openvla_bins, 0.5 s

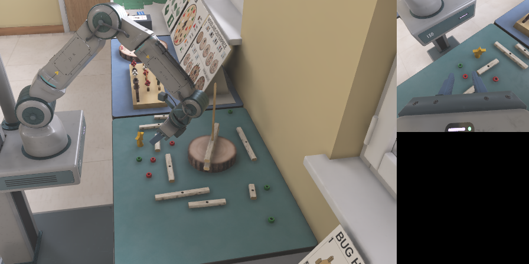R -143 18 1299, -60 47 65, 39 -54 75, 42. Camera 910, 2 -81 -59

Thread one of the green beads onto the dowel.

98 143 148 131 63 93 97
